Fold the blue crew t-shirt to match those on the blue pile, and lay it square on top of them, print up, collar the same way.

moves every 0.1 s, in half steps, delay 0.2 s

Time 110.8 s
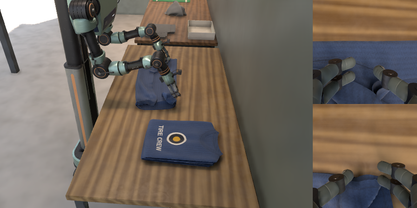C535 R530710573545589506500506400034t500475645i512526646m488526647e427676583 L519711675546588487484493401026t500521645i512478646m488478646e415677693

R507512498500506517500t500504499i500497499m500496499 L510516498505496518500t500504502i500498501m500498501
R504510498499504516500t500498501i500499500m500500501 L506516500503496517500t500499500i500501500m500501500
L503508500t500491497i500507498m500507498
Rt500498501 Lt500501501i500498501m500499501
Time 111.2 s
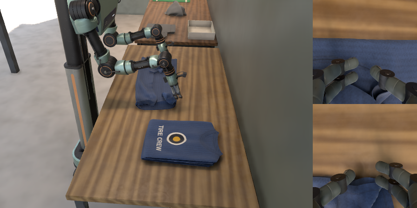C535 R532713573534594504495506400029t500477645i512523646m488523646e435674583 L522715675533594490488494401016t500516644i512483645m488483645e425678691

R497498500 Lt500496499i500503500m500503500
Lt500506503i500497502m500497502
Lt500504501m500499501
Rm500500499
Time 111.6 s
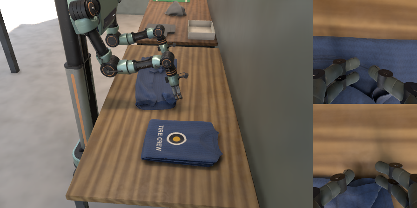C535 R533714572531595503494505400030t500476646i512523646m488523647e437674583 L522716675529595491490494401012t500514644i512484646m488485646e428678691

R499498510501490499500 L500500500
R500498523501476496500 L499502501500500503500
R501498531501464493500 L497504500502500504500
R501498531503462491500 L497504500
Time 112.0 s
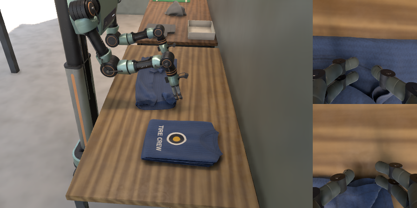C535 R533714573531595504496505400030t500476646i512523646m488523646e437674583 L522716675529595491490494401018t500518645i512483647m488483647e428678691

R501500531503462491500 L499504499503498503500
R499500527503462491500 L500502500
R498500526503460491500 L500504500502500504500
R498500520501462493500 L499506501502500504500
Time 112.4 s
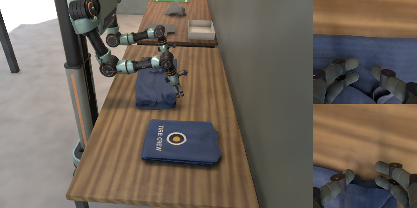C535 R533714579534593513522506403030t500476646i512523646m488523646e436674584 L522717675527596492490495401018t500518645i512483647m488483647e429678690

R496500518501462493500 L497506500502500504500
R496500516503462491500 L497504500
R496500513503462491500 L497506500500500503500
R496500510501464493500 L497508500
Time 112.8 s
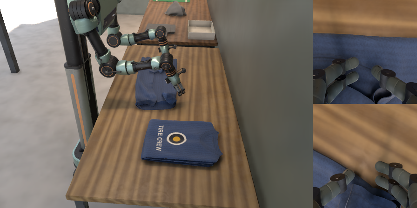C535 R533714585533591525552505414030t500476646i512523646m488523646e436674582 L522719675524597494491496401018t500518645i512483647m488483647e431678689

R495504509501472496500 L496508502503500503500
R493510504 L496510502
R490516504 L496510502500500503500
R490520504 L494510500
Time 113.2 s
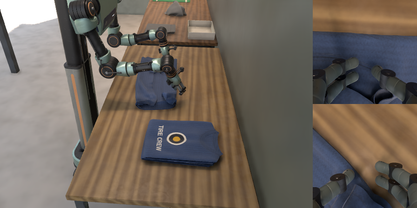C535 R532715587530589533569503428030t500476646i512523646m488523646e436674580 L522721675522597495491497400018t500518645i512483647m488483647e431678689

R489520506 L493506502500500503500
R490516504 L493504502t500502500i500498500m500498500
R487510502 L493502502501500501500m500497500
R487504496499502501500 L490500502501500501500m500498500
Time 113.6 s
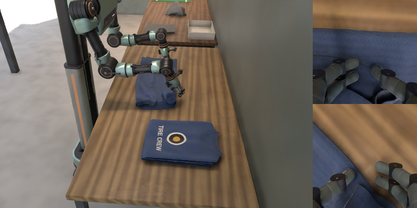C535 R531719588530589533569503428030t500476646i512523646m488523646e435675580 L521723675520598494491496401018t500518645i512483647m488483647e431678690

R486500492496504502500 L487498502t500503500i500496500m500496500
R484498488 L484496502500500503500t500502500i500498500m500498500
R480498483497502503500 L480498500t500505500i500495500m500495500
R480498478497504503500 L480498500t500502500i500498500m500498500
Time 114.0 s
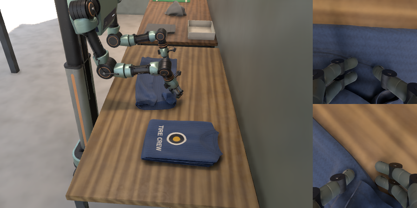C535 R529721587530590532568503427030t500476646i512523646m488523646e433675581 L519723675519598495491497400023t500521645i512481647m488481647e430678689

R481498476497504503500 L480498500501500501500t500505500i500495500m500494500
R480500475497502503500 L479496502t500501500i500498500m500498500
R480500478497502503500 L479496502t500506500i500494500m500493500
R478500479497504503500 L479496502500500503500t500502500i500498500m500496500
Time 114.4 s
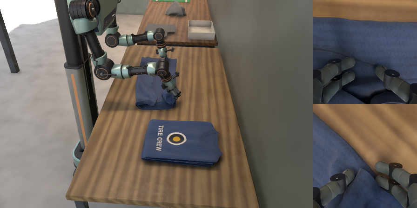C535 R525721582529591529566503425030t500476646i512523646m488523646e429676577 L515723675518598496491497400032t500525645i512476647m488476647e426678689

R478498479496506502500 L480498503t500506500i500494500m500490500
R480498481496506502500 L480498503t500501500i500498500m500494500
R478500479496508504500 L482498505t500507500i500493499m500489499
R478500479496508504500 L482496505t500502500i500498500m500494500
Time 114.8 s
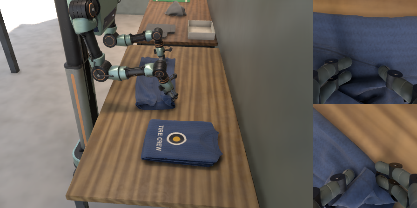C535 R521721577529592526564502423030t500476646i512523646m488523646e425677575 L511723676516599496491497400042t500530645i512471647m488470647e423678688

R478500479496508504500 L482496505t500507500i500493500m500489499
R480500481496508504500 L480496503t500503500i500497500m500494500
R478500479496508504500 L480496503501500501500t500507500i500493500m500490500
R477502478496508504500 L480496503t500503500i500497500m500495500
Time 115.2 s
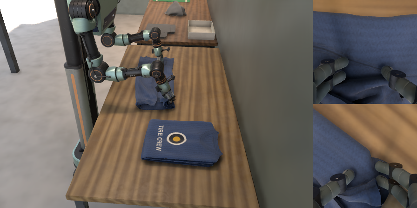C535 R517722574527594522560502420030t500476646i512523646m488523646e423677573 L508722676516599496491497400051t500534645i512467647m488463646e420677689

R477502478496508504500 L483496503t500507500i500493500m500491500
R477500478496510504500 L483496503t500503500i500497500m500495500
R477500478496510504500 L482496505499500501500t500507500i500493500m500492500
R477500478496508504500 L480496503
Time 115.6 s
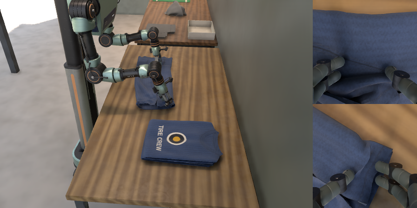C535 R513722569525595518555501417030t500476646i512523646m488523646e420677570 L504721677516599496491498400064t500539645i512462647m488456646e417677688

R483500486497506503500 L486496503
R490500493 Lm500498500
Lm500501500
L499500501m500501500
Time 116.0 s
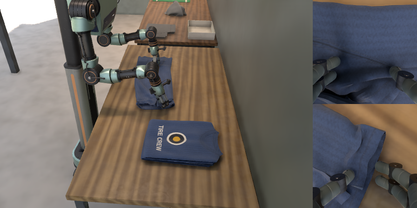C535 R508723564524596514550501413030t500476646i512523646m488523646e416677567 L501721678515599496491497400077t500546645i512455647m488449646e414676689

Lt500496500i500503500m500503501
Lt500492500i500506500m500506501
Lt500488499i500509499m500509500
R497498503 L496500502m500508500
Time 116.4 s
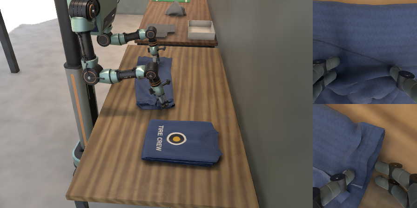C535 R508723564524596514550500413030t500476646i512523646m488523646e416677567 L501721678515599496491497400076t500546645i512455647m488450646e414676689

Li500506500m500507500
L499498501t500497500i500504500m500505500
Li500503500
Li500502500m500503500
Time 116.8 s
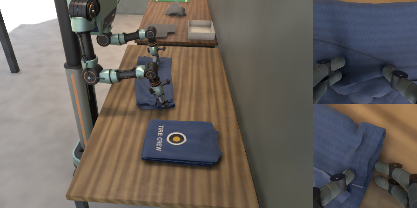C535 R508723564524596514550501413030t500476646i512523646m488523646e416677568 L501721678515599496491497400056t500534645i512464646m488458647e414676689

Li500502500
hold
R497494500t500498500i500502500m500502500 L497496500
R497488497 L499486501501500501500t500502501i500499501
R494484497500502500500t500497500i500503500m500503500 L497480503t500505501i500496501
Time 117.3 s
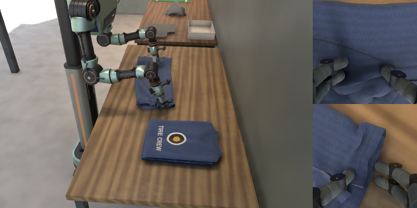C535 R508723565524596514550501413030t500476646i512523646m488523646e416677568 L501721678515599496491497400051t500533645i512468646m488462647e414676689

R491480497 L499476501t500506501i500495501m500499500
R490482499499502499500t500497500i500503500m500503500 L496480502t500505500i500495500
R489484500499502499500 L497482503501500501500
R486488503500504500500t500496500i500504500m500504500 L496486504t500504500i500496500m500497500
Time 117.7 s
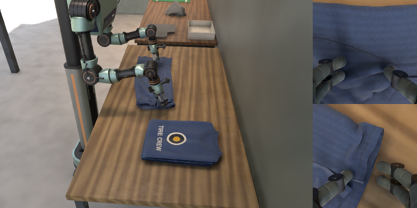C535 R507719564524596514549500413036t500473646i512526646m488526646e416677567 L501717678514599496491498400057t500538646i512464647m488462647e415676688

R483488506500506500500 L492490506500500503500
R482490510499508501500t500496500i500505500m500505500 L483492509500498503500t500504500i500496500m500496500
R478490515499508501500t500497500m500503500 L473492513m500497500
R474490519500508503500t500496500i500505500m500504500 L465494516503498503500t500504500i500495500m500496500
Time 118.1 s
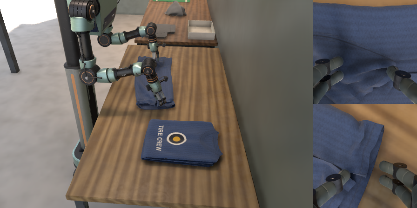C535 R504717564525596513546500411043t500469646i512529646m488530646e413677567 L500715679513599497491498400064t500542646i512460647m488460647e416676688

R468490522500508503500i500503500m500503500 L458494518
R468492525499506501500t500495500i500504500m500505500 L457494519502498504500t500504500i500495500m500495500
R468494525499508501500 L455496521
R468494525499508501500t500495500i500505500m500505500 L454496519500498503500t500504500i500496500m500495500
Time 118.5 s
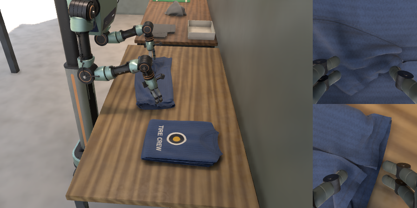C535 R498715569524597510540500409053t500465646i512534646m488534646e408678573 L491714682511599499493499400073t500546646i512455647m488456647e408675692

R471496522499508501500 L458498518501498501500m500497500
R472498520500506503500t500496500i500504500m500504500 L462498514503498503500t500504500i500497500m500497500
R475498517500506503500 L468500511502498504500
R476500513t500497500i500504500m500504500 L469502509t500503500i500497500m500497500
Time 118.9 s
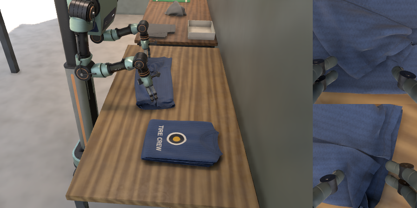C535 R492715573523597509535500406062t500460646i512539646m488539646e403678581 L483713686509600500494500400081t500550646i512451647m488451647e401673696

R478502515500504500500 L472504509500498503500
R478502515500504500500t500496500i500504500m500504500 L472506509t500502500i500497500m500497500
R478504515499504501500t500497500 L475508509
R480504512t500496500i500504500m500504500 L475510509500498503500t500503500i500497500m500497500
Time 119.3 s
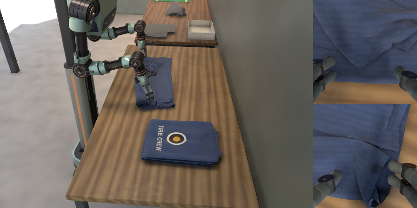C535 R488715576523597508532500405069t500457646i512542646m488543646e399677588 L477714688507600500495500400087t500553646i512449647m488449647e396670699

R480506512499502501500 L476510508m500498500
R483506509501504501500i500502500m500502500 L482508505500500503500
L489504503
R497500500500500500500
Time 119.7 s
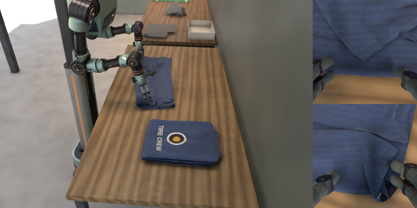C535 R484717579522597507530500405075t500453646i512546646m488546646e395675593 L472716689505600500496500400092t500555646i512446647m488446647e391668702

L499500499
hold
hold
hold
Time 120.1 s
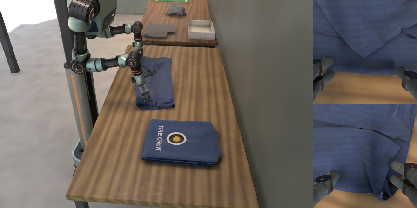C535 R483717579522597507530500405076t500453646i512546646m488546646e395675593 L472717689505600500496500400092t500555646i512446647m488446647e391668702

hold
L500498500
L501498499
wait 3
R499508499501500499500 L499510501
R499518499501498496500 L499522501
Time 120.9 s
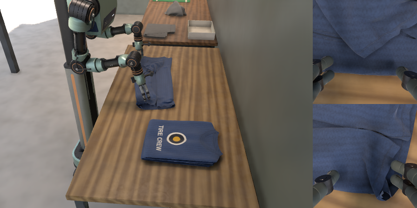C535 R483717579522597507530500405076t500453646i512546646m488546646e395675593 L472717689505600500496500400092t500555646i512446647m488446647e391668702

R496522499503496494500 L496524502
R496520499503496494500 L494522500499500499500
R496516496503496494500 L494518500
R497514497503496494500 L496516502
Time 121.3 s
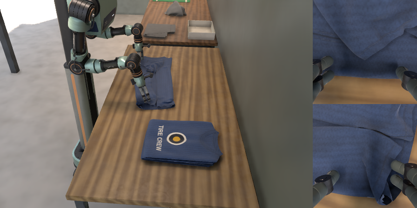C535 R483720579524597509532500405076t500453646i512546646m488546646e392675590 L472721690505600500496500400092t500555646i512446647m488446647e391667703

R497510497503496494500 L497510500
R494508497503496494500 L496506502
R493504499501498496500 L494504500
R490500499 L492500500
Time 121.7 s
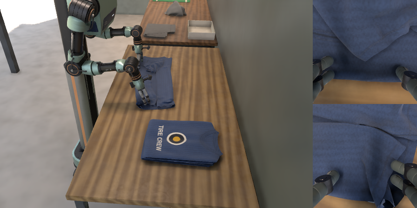C535 R483723578527596511534501406076t500453646i512546646m488546646e390675587 L471724690506600500496500400092t500555646i512446647m488446647e390667703

R487500499 L492500500
R486500497 L492500500
R484500499 L492500500
R484498499 L490498502
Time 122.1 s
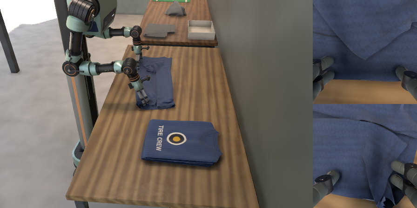C535 R481724578529595512535501406076t500453646i512546646m488546646e386674585 L470724690506600500496500400092t500555646i512446647m488446647e388666703

R482500499501500499500 L490498502
R482500499 L490498502
R480500498501500499500 L489500500
R480500498501500499500 L489500500
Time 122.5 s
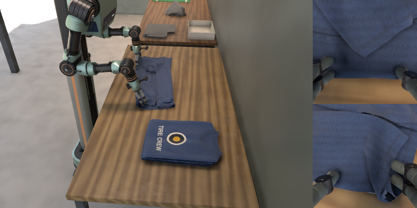C535 R477724577529595512535501406076t500453646i512546646m488546646e382672583 L468724690506600500496500400092t500555646i512446647m488446647e386665703

R479500496 L489500500
R477498498501500499500 L489498500
R477498498 L487498502
R474500498501500499500 L487500502
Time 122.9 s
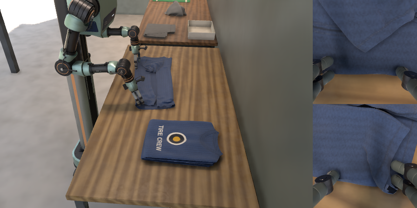C535 R474724577530595513535501406076t500453646i512546646m488546646e378671581 L466724690506600500496500400092t500555646i512446647m488446647e385664703

R474500498 L487500502
R474500498501500499500 L487498502
R484500499 L490498502
hold
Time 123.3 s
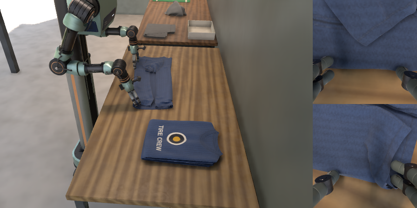C535 R469724576531594513535502406076t500453646i512546646m488546646e372668578 L464724690506600499496500400092t500555646i512446647m488446647e382662703

hold
hold
hold
hold
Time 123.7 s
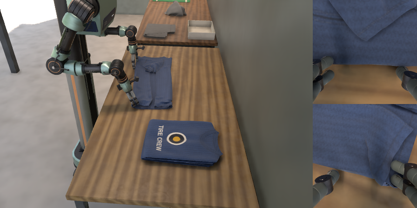C535 R467724576531594514535502406076t500453646i512546646m488546646e370667576 L462724690506600500496500400092t500555646i512446647m488446647e381661703

R500500497
hold
hold
hold
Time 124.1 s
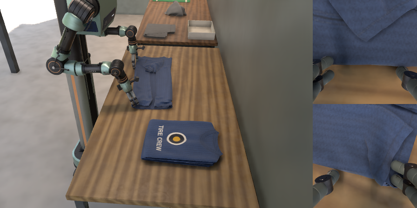C535 R467724576531594514535502406076t500453646i512546646m488546646e370667575 L462724690506600500496500400092t500555646i512446647m488446647e381661703

L501490499
L501482499
L503482500499498501500
L506488500
L513494498500500503500
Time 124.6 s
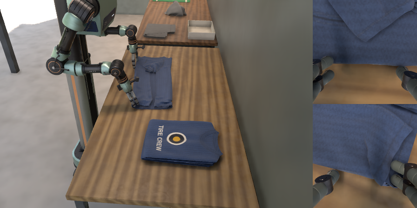C535 R467724576531594514535502406076t500453646i512546646m488546646e370667575 L463722690506600499496500400092t500555646i512446647m488446647e381661703

L517496497502500504500
L524498495500498506500
L528500494500498506500
L527500495500498506500
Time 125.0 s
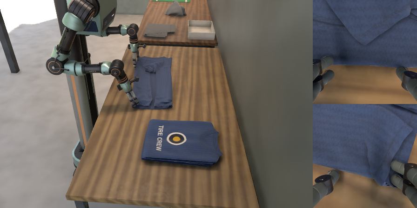C535 R467724576531594514535502406076t500453646i512546646m488546646e370667575 L465721690504600499496500400092t500555646i512446647m488446647e384663703

L518500495
L510502498
L503504500
L499508501
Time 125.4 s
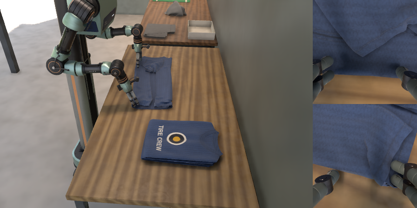C535 R467724576531594514535502406076t500453646i512546646m488546646e370667575 L470721689500600500498500400092t500555646i512446647m488446647e391668702

L499512501
L500516500
L500516500
hold
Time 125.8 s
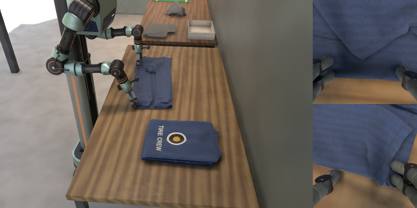C535 R467724576531594514535502406076t500453646i512546646m488546646e370667575 L470723689500600500498500400092t500555646i512446647m488446647e392668702

hold
hold
L499500499
hold
L500502500
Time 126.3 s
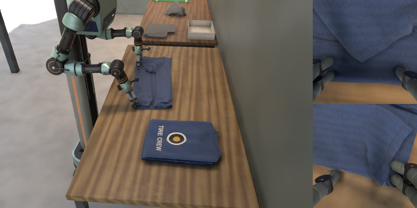C535 R467724576531594514535502406076t500453646i512546646m488546646e370667575 L470725689500600500498500400092t500555646i512446647m488446647e392668702

hold
L500502500
hold
L500502500
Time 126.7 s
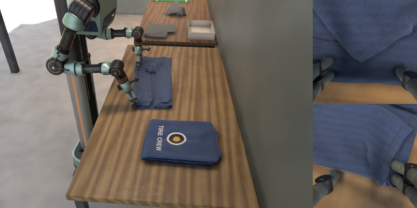C535 R467724576531594514535502406076t500453646i512546646m488546646e370667575 L470725689500600500498500400092t500555646i512446647m488446647e392668702

hold
L500502500
Li500500499
L497500500
L493500502500498500500
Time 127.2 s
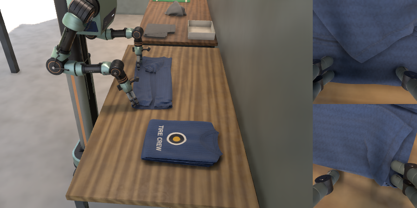C535 R467724576531594514535502406076t500453646i512546646m488546646e370667575 L470726689500600500498500400092t500555646i512446647m488446647e392668701

L487500502
L484502502499496501500i500501500
L482502502499496501500m500500499
L480500500500496500500
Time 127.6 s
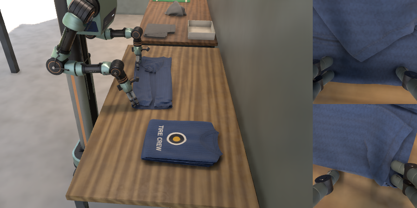C535 R467724576531594514535502406076t500453646i512546646m488546646e370667575 L469726689500600500499500400092t500555646i512446646m488446647e390667701

L480500500500496500500t500499499
L480500500500496500500
L483500503500496500500
L486502503500496500500
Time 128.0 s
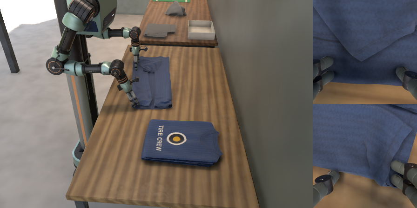C535 R467724576531594514535502406076t500453646i512546646m488546646e370667575 L464726689500600500502500400092t500555645i512446646m488446646e386665701

L490502502
Lm500500501
Lt500500501i500500501
hold
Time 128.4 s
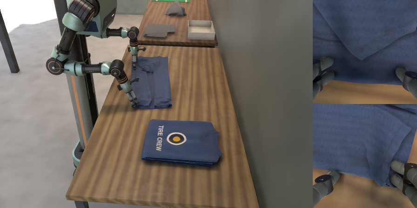C535 R467724576531594514535502406076t500453646i512546646m488546646e370667575 L462726689500600500504500400092t500555645i512446646m488446646e384663701

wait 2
L496500499
L492500500499498501500
L487502499499496501500
L484502499500496500500
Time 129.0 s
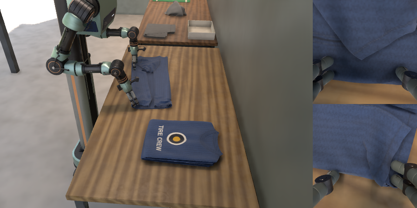C535 R467724576531594514535502406076t500453646i512546646m488546646e370667575 L462726689500600500504500400092t500555646i512446647m488446647e384663700

L482500499500496500500
L480500500500496500500i500500499
L479502499500496500500
L479502499500494500500
